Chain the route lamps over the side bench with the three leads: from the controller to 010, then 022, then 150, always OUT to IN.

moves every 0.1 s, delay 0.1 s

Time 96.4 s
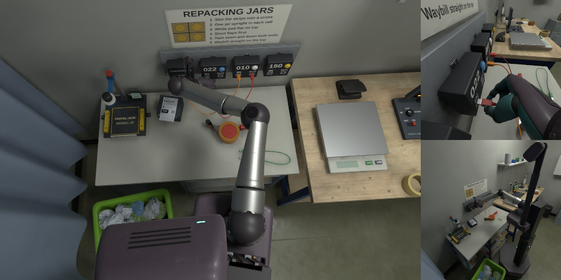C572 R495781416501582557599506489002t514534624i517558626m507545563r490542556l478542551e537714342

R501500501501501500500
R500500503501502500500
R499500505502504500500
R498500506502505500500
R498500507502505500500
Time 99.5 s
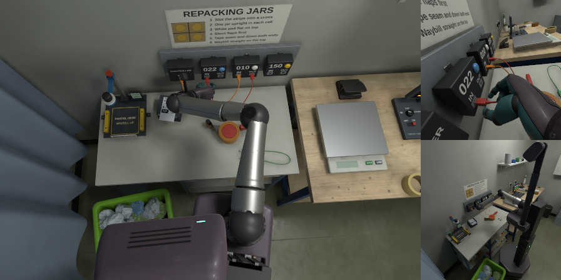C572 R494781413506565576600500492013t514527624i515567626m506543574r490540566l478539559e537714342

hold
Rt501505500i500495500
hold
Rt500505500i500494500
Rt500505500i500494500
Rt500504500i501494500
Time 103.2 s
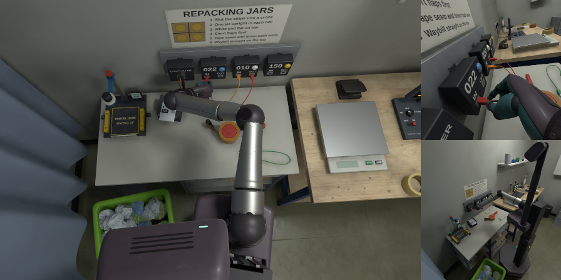C572 R493781415508565576599499490000t513544622i515560627m506545563r490543555l478542551e532716342

R493502506t506520490i507466484m500500501r499500501
R494502503t504506497i504481492m500499504r499499502l500500502
R494502500t503487502i501501498m500497506r500498505l501497505
R494501498t502479503i500510499m500499509r500497509l501497507
R495501498t501476503i499510499m500500507l501498506
Rt500486501i499507499
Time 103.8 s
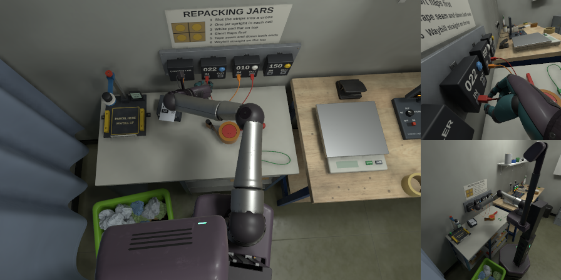C572 R491781415507564576600499491009t515531624i516568626m506543570r490541562l479539557e533715342

R502499497t500496500i499503499m500500502r500500502l500500502
R505498497m500500502
R509496497i500499500m500500501r500500501
R510494497i500498500
R510487495500499500500
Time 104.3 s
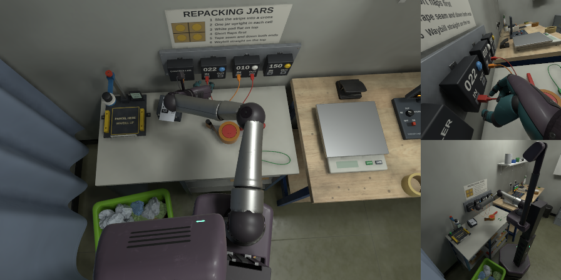C572 R492781414506564576600500492020t515523624i515573625m506543574r490540566l478539559e534715342

R509478491i500498500
R506468483500496499500
R506461475500494499500e522472493
R508461467499490498500e532468489
R513465461499487498500e538469486
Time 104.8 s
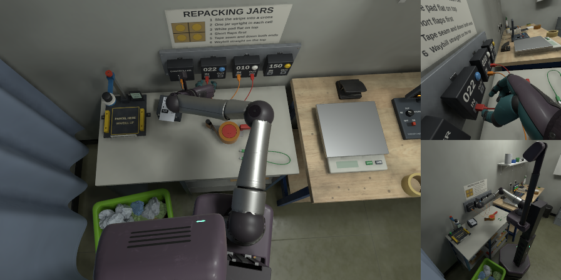C572 R495772409503564576600499496019t515523624i515571625m506544574r490540566l478539559e540708341

R523480458498482497500
R532496456498477496500
R542513456497472496500
R547523455497470496500
R551530455496468496500
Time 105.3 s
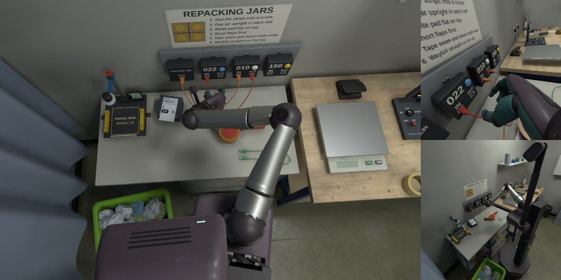C572 R504767394486566573597495523019t515523624i515571625m506544574r490540566l478539559e558697333

R551532455496468496500e570485449
R551533455496467496500e568487443
R551533455495468497500e565490436
R550534456495468497500
R549536457495470497500
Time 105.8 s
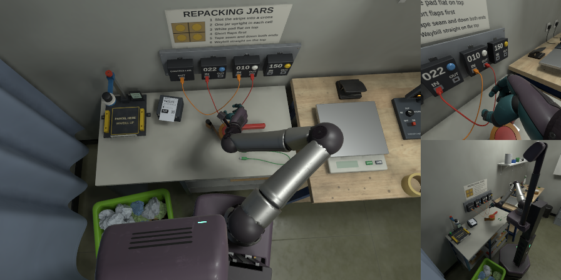C572 R522780378461571559579493561019t515523624i515571625m506544574r490540566l478539559e584691314

R548539458495472497500
R547542460496474498500
R546544462496476498500
R545546463496478498500
R545546464496479498500
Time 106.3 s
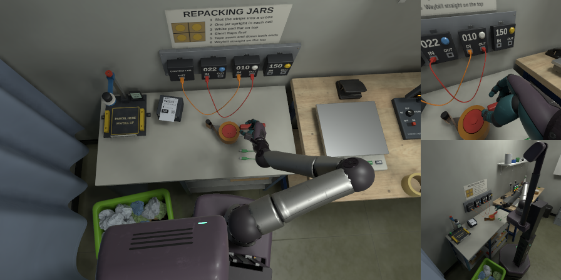C572 R540795362446575538552495585019t515523624i515571625m506544574r490540566l478539559e603694289

R544547465496479499500
R540547467497480499500
R534546471497481498500
R522544478497484498500
R510541486497486498500
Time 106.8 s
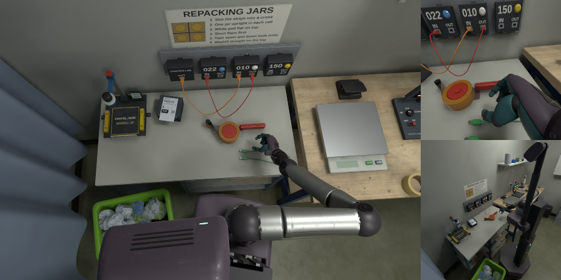C572 R554813350439577520528498596019t515523624i515571625m506544574r490540566l478539559e614715258

R500533492498490499500
R496524497499493499500
R495514498
R497507500
R498503500500499500500
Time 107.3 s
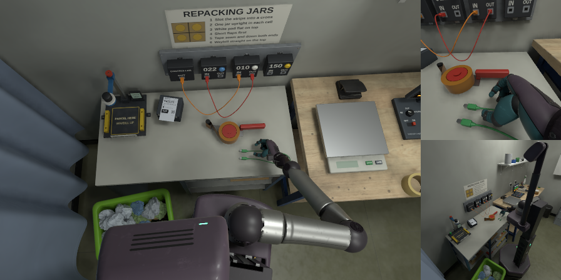C572 R555823347438578511517500599019t515523624i515571625m506544574r490540566l478539559e613736246

hold
hold
R499499499
Rt500504500i500496500
R496501499
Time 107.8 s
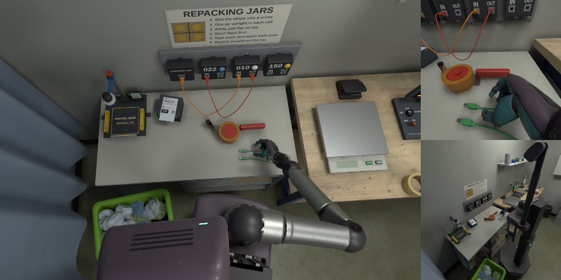C572 R555824347438578510516500599018t515524624i515570625m506544574r490540566l478539559e613737246

R492503500i500496500
R484506500t500509498i501492498m500500499r500500499l501500499
R477509501500499500500t500501500i500499500m499500500r501500500l501500500
R473513501t500509498i501491498m500500499r500500499l501500499
R474515501t500497501i500504501m500500501r500500501l500500501
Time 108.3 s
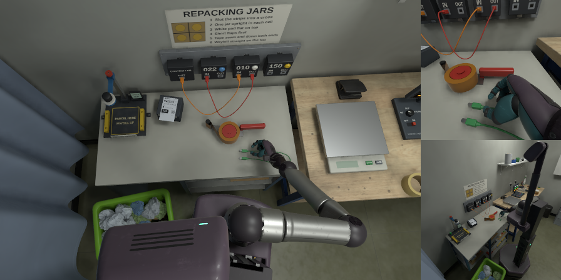C572 R550826347438578510516500599008t515530624i516564624m506543574r490540566l479539559e613736250

R480516500i499502501
R486515499
R492513499
R496510499
hold
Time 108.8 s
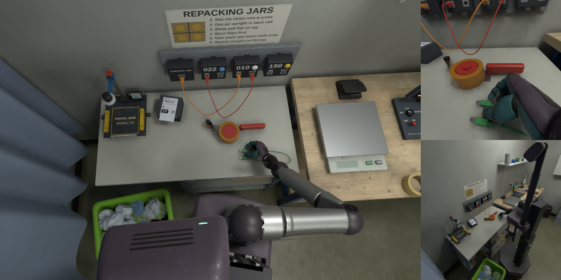C572 R544832347438578510515500599011t515528624i515566626m506543574r490540566l479539560e613737259

hold
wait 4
R499500500
R498500500
hold
hold
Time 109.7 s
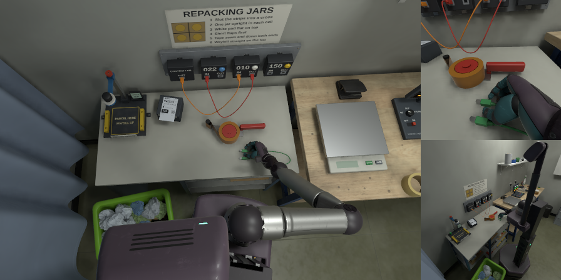C572 R544833347438578510516500599011t515528624i515566626m506543574r490540566l479539560e613738260

hold
Rt500506500i501494500
hold
Ri501494500
Rt500505500i501494500
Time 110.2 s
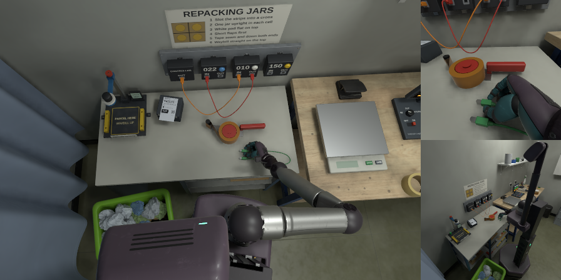C572 R543833347438578510516500599004t515533625i516561626m506543574r490540566l479539560e613738260

Rt499505500i500494500
Rt500505498i501494498r500500499
Rt501515494i502484493m500500497r500500497l500500498
Rt503526488i505475487l501500497
Rt503529487i505473487m500500497r500500497
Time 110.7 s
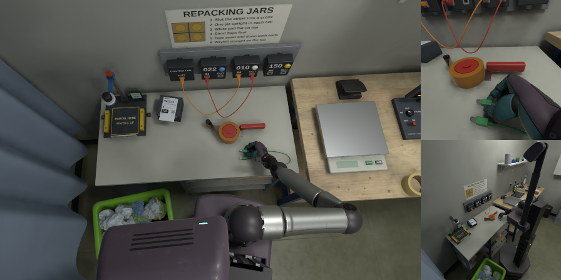C572 R543833347438578510516500599001t515535624i516557625m506544573r490540565l478539559e613738260

Rm500500497r500500497l501501497
Rm500500497r500500497
Rt504528488i505473487m500500497r500500497l501500498
Ri505473486m500500497r500500497l500500498
hold
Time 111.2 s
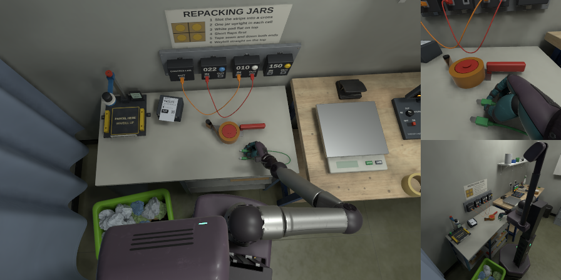C572 R543833347438578510516500599000t515536624i516557625m506544569r490540561l479540555e613738260

Rm500500497r500501497l500500498
R500499499
R500495499499500500500m500500497l500501498
R500489499498501502500
R500478500496503503500m500501498r499501499
R500468501494505506500
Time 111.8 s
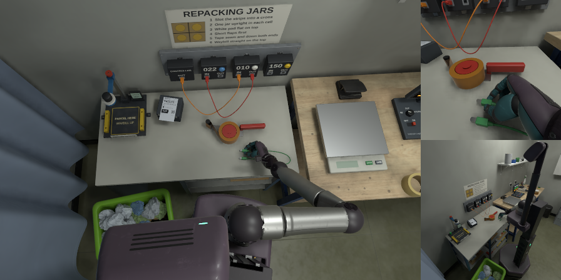C572 R544831347437577509516501599000t515536624i516557625m507544564r490541557l478541552e613736260

R501459503491509508500m500501499r500501499l500501499
R503452506488511512500
R505447510484515515500
R507443514481517518500r499501499
R508441516479519520500
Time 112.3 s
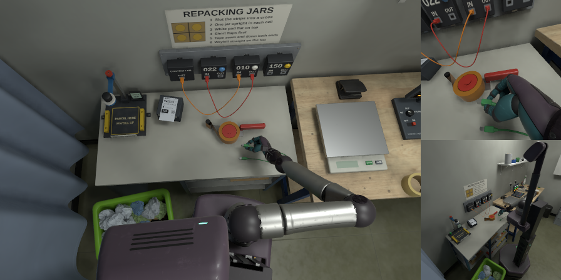C572 R545815349428569508528518594000t515536624i516557625m507545563r490542556l478542551e614719265

R509440517478520521500
R509439517478521522500
R509439518478521522500
R509440518478521522500
R510442520478521522500
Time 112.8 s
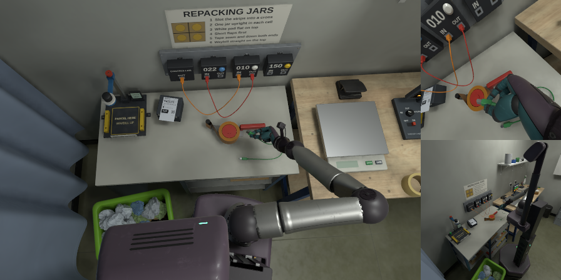C572 R548792356414550512541553575000t515536624i516557625m507545563r489543556l478542551e610697267

R513450526478520522500
R516458534478520522500
R522470545478520521500
R526479554478521521500
R529486560478521521500e491507544
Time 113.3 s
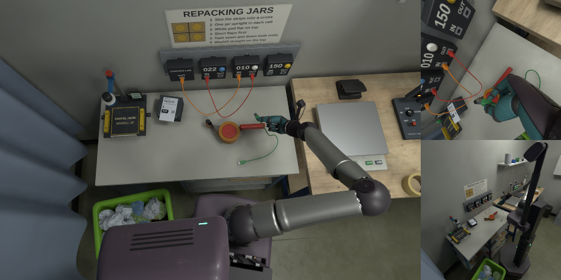C572 R554774369408530525538582543000t515536624i516557625m507545563r489543556l478542551e604684271

R529490562478520521500
R528495561479520521500
R526502559480519519500
R522511555482518518500
R519518552483516516500
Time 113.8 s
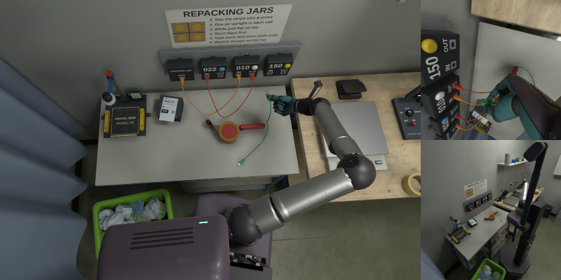C572 R566771393411514543520598510000t515536624i516557625m507545563r489543556l478542551e601688289

R515523548486514514500
R511523543488512512500
R506520537492509508500
R502516531494506505500
R500512523t505528487i505473487r500501500
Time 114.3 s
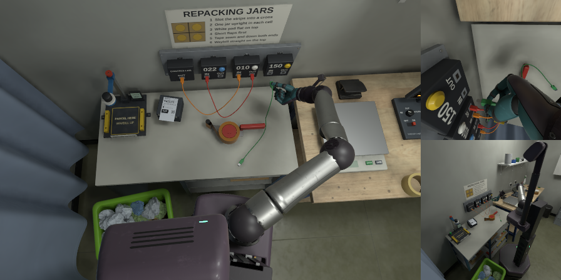C572 R571779411417508555503600491000t515536624i516557625m507545563r489543556l478542551e596702306

R499508516
R499504509
R499501504500501501500
Re501506500
hold
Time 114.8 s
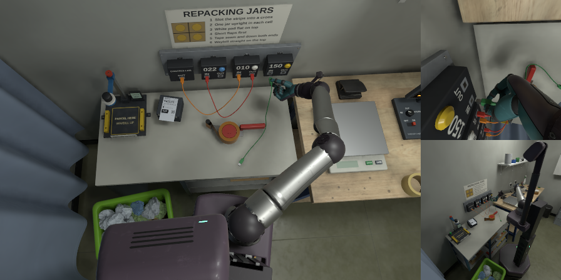C572 R571782417418507557501599488000t516536624i517558625m507545563r490543556l478542551e593708312

hold
hold
hold
R499499501499499500500
R498499503
R498499506498499500500
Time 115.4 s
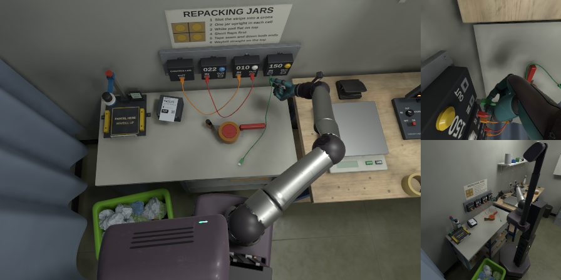C572 R571782417418507557500599488000t516536624i517558625m507545563r490543556l478542551e593709311

R498499508497499500500
R498498510497500501500
R498498511496500500500
R498497510496501500500
R497496509495502500500
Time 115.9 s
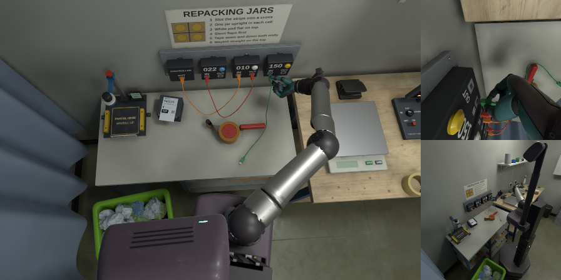C572 R571782420418509556500599484000t515536624i517558625m507545563r490543556l478542551e590711315

R497497508495502500500t507527488i505472486
R497497508496502500500
hold
hold
hold
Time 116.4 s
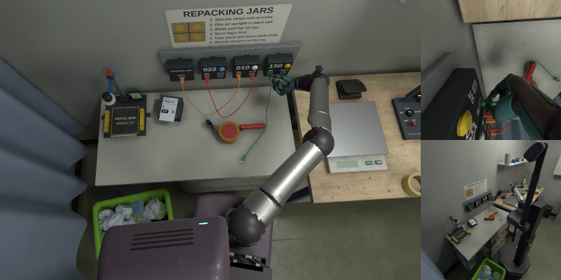C572 R571781422419512557500598479000t514537623i516558625m507545563r490543556l478542551e587712319

hold
hold
hold
hold
R496498502t505516494i503482493
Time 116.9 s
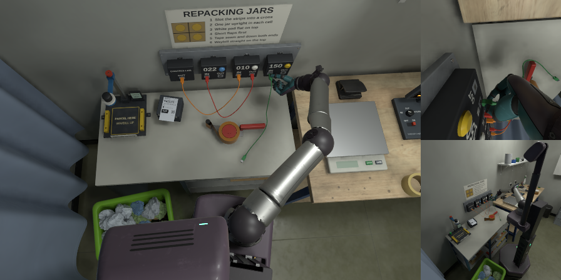C572 R571781422419513557500598478000t514537623i516558625m507545563r490543556l478542551e587713319

R496498501t501503499i501497499
R497498500t500498500i500502500
R497499499t500496500i499503500
Rt501492500i499506499m500500502r500499501l500499501
Rt501491501i499507500m500501504r500499502
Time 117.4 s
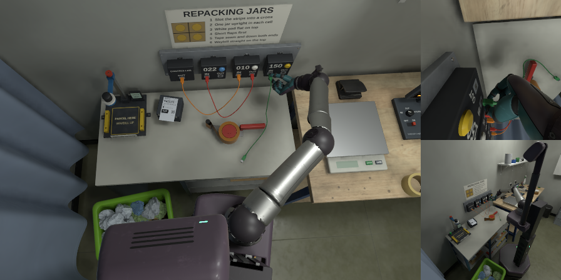C572 R570782423419512557500598479006t513533623i515562625m507545563r490543556l478542551e587712319

R499499496500502499500t501494501i499505500m500500505r500498506l501498505
R499499495501505499500i500502500m500498507r500499504l501499504
R499500492503509498500t501500500i500499500r500499507l501499506
R498500489504513497500m499500503r500499505
R497501487505516496500i500499500m499500502l501499504
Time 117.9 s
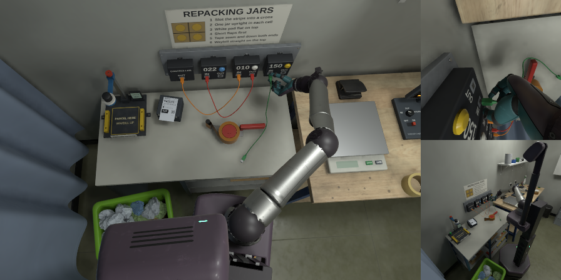C572 R570782421423512563500598481013t515527624i515567626m507543571r490541564l478539558e590707315

R497500486505517496500m500500502l500500502
R498501488504514496500m500500502r500500501
R498500490503511497500m500500502
hold
R499500496
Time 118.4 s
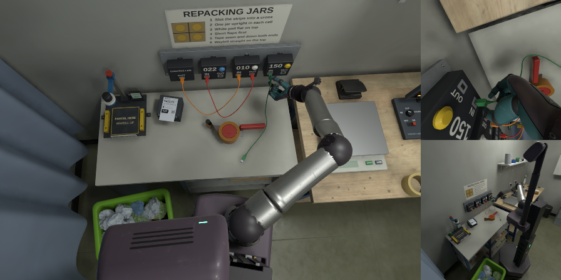C572 R570782418436512576501599485012t515527624i515567625m506543573r490540566l478539560e593699308

hold
hold
hold
Rt500504500i500495500
hold
Ri500495500
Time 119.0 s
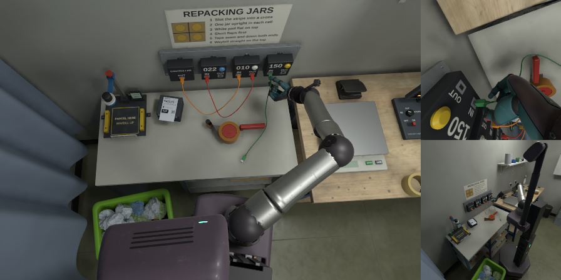C572 R570782418437512577501599486010t515529624i515565626m506543574r490540566l478539560e594698307

Rt500503500i501494500
Rt500503500i501494500
Rt500503500i501494500
Rt500503500i501494500
Rt500503500
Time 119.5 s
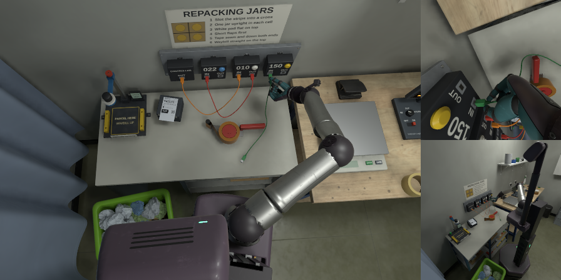C572 R570782418437512577501599486001t515534624i516557626m506543574r490540566l478539560e594698307

Rt500504500i500499499
Rt499500500i500497499
Rt501511497i502485495m500500499r500500499l501500499
Rt503522491i505474489m500500497r500500497l501500497
Rt504530486i507467483
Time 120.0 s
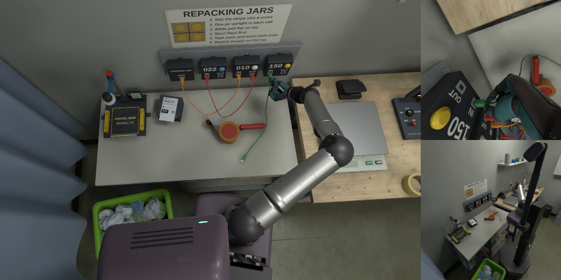C572 R570782418437512577501599486000t515536624i516554626m506543574r490540565l479539559e594698307

Rm500500497r500500497
Rm500500497r500500497l501500498
Rm500500497l501501498
Rt504529486i507468483m500500497r500500497l501501498
Rm500500497r500501497l500500498
hold
Rt504530486i507467482m500500497r500501497l500500498
R499498503
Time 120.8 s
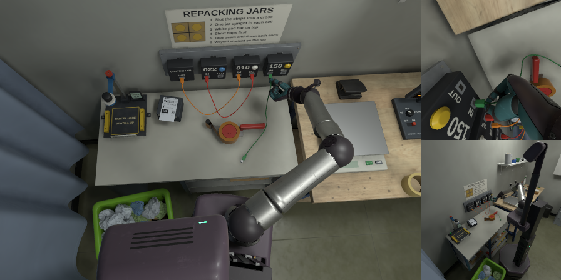C572 R570782417437512577501599486000t515537624i516552626m506544566r490541559l479540554e594698307

R499497506
R499496508m500501498r500501499l500501499
R498495510
R498494512
R498494514501501500500m500501499r499501499l500501499
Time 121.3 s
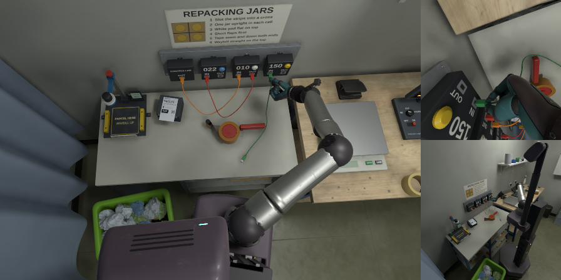C572 R570782418437512576501599485000t513537624i516553626m506545563r490542557l478541552e593698308

hold
R498495513
R497495512
hold
hold
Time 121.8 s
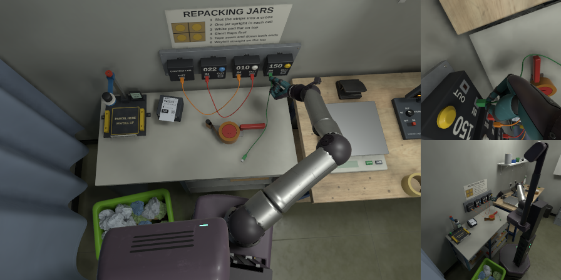C572 R570782419437513577501599485000t513539623i516554626m506545562r490543556l478542551e592699309

hold
R498495505t505528487
R498495502t504518492i504476489m500499503r500500502l500499501
R499495500t503499499i501498497m500499506r500499504l501499502
R499495498t502486501i499514499m500498509r501498508l501498507
R499496498t501483501i498515498m500500506l501499505
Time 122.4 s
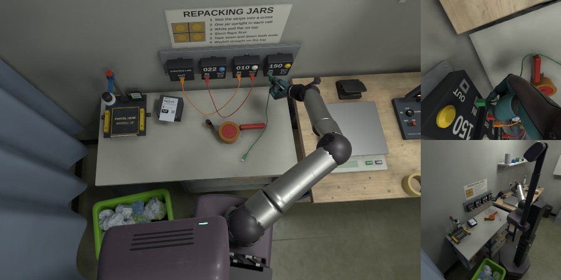C572 R570781419437512577501599485000t514539623i517556627m506544565r490542558l478541552e592698309

Rt500484502i498515499m500501504r500499505l500499503
R500500497t500493501i499508500m500500502l500500502
R502502497t500499500i500501500m500499503r500500502
R507503497t500501500m500500502
R513502495501499500500i500498500m500500502r500500501l500500501
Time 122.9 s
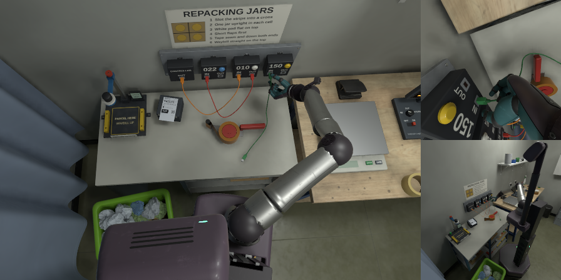C572 R570781419437512577501599486020t515523624i515572625m506543573r490540565l478540558e593698308

R517494490503497499500m500500501e511504488
R518485483506494498500
R515474473509490496500l501499501
R510468466513486495500
R504471464516482493500
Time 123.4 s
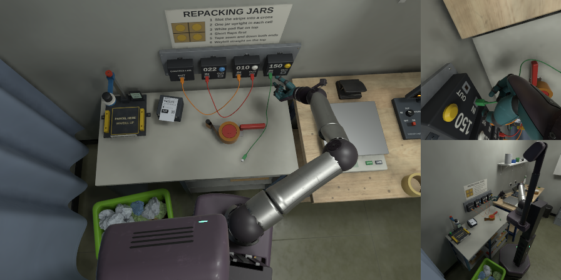C572 R576778415434509574503599491019t515523624i515571625m506543574r490540566l478539559e597698303

R499480465519479492500
R494493469521476491500
R491503472523474491500
R489510474524473491500
R489513475524473491500
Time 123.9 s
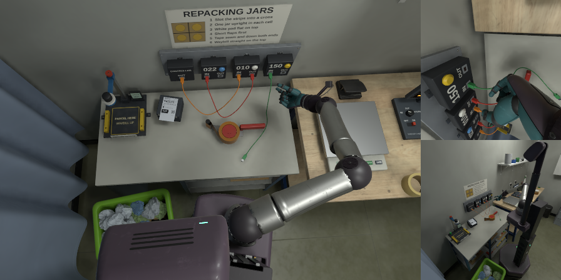C572 R575771402417501555513598517019t515523624i515571625m506543574r490540566l479539560e605700290

R488514476525473491500e512540486
R487513476525473490500e510540489
R487514476525473490500
R487513476525473490500
R486513476524473490500
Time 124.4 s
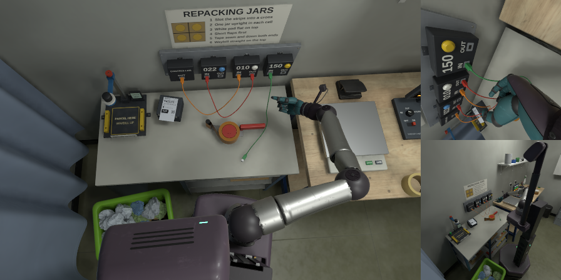C572 R570776392403500523512585551019t515523624i515571625m506543574r490540566l479539560e609714284

R486513476524473490500
R485512476524473490500
R485512475524473491500
R485512475524473491500
R485513475525473491500
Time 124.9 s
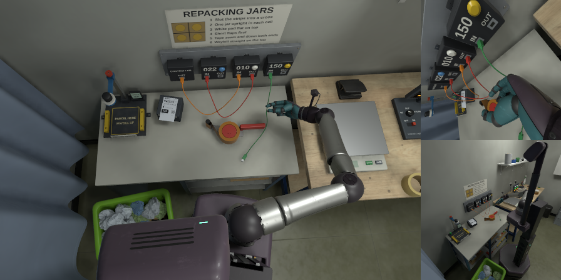C572 R564782380402513486497561579019t515523624i515571625m506543574r490540566l479539560e610725284

R484516475525473490500
R484521474525472490500
R483526473524472490500e497520503
R483532472524473490500
R483536472524473490500
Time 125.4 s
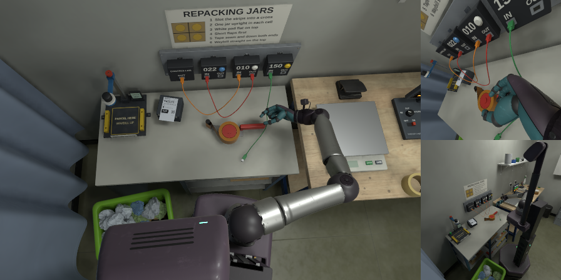C572 R560790371413532462475538589019t515523624i515571625m506543574r490540566l479539560e609730284

R483539472525473490500
R483540471525473490500
R482540470524473491500
R483540471523474491500
R483540472522475491500
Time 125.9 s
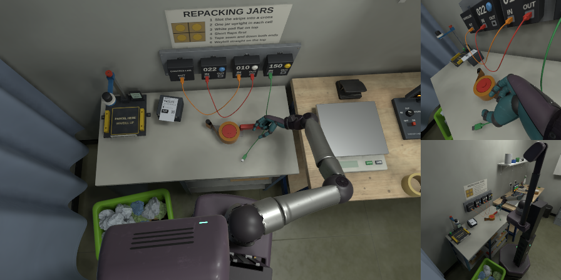C572 R554805360435556449447515583019t515523624i515571625m506543574r490540566l479539560e608737284

R485539475520478492500e497517497
R486537478517481493500e497517497
R490530484513486495500
R492523489509490496500
hold
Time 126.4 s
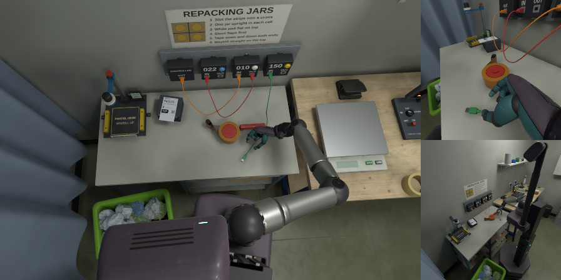C572 R549822351457576450425501566019t515523624i515571625m506543574r490540566l479539560e607744283

R497507496
hold
hold
hold
hold
R498501496t500504500i500497500
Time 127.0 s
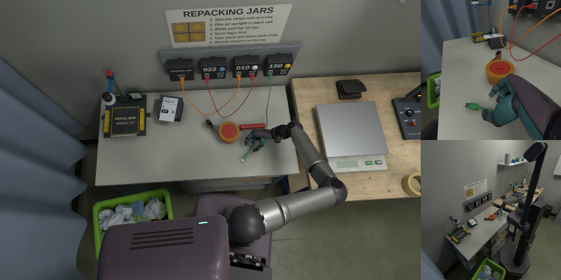C572 R548824350460578451423501564019t515523624i515571625m506543574r490540566l479539560e607744283

R495503493t501515496i502486497m500500498r500500498l500501498
R491507486501501500500t501506499i501495499m500500499r500500499l500501500
R488510481501502500500t501516496i502485496m500500498r500500498l500501498
R486513479t500493502i499506502m500500501r500500501l500500501
R486515479500502500500t499493502
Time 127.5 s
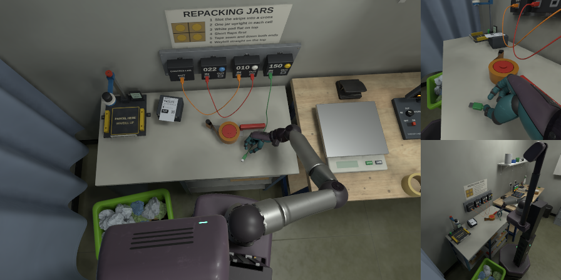C572 R546827346460578452424500564000t516536622i517559623m506543573r490540565l479540558e608745281

R489515484
R493515489
R496513494t500498500
R498510497e497510497
Re498508498
